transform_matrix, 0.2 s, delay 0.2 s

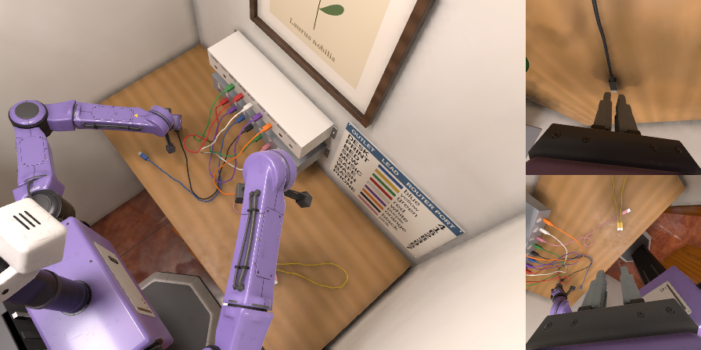R 449 -77 403, -13 11 -99, -64 -77 0, 27. L 496 445 57, 29 41 -87, -81 58 0, 12. Base. Camera 290 -302 1220, 26 31 -91, 78 -63 1
right matrix: 0.761 -0.636 -0.131 0.449 -0.626 -0.772 0.110 -0.077 -0.171 -0.002 -0.985 0.403; gripper: 0.027
left matrix: -0.506 -0.812 0.289 0.496 -0.703 0.583 0.407 0.445 -0.500 0.003 -0.866 0.057; gripper: 0.012
base: 0.000 0.000 0.000

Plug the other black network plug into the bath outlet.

right matrix: 0.761 -0.636 -0.130 0.449 -0.626 -0.772 0.110 -0.077 -0.170 -0.002 -0.985 0.403
left matrix: -0.523 -0.797 0.301 0.500 -0.691 0.604 0.397 0.445 -0.498 0.000 -0.867 0.034; gripper: 0.033
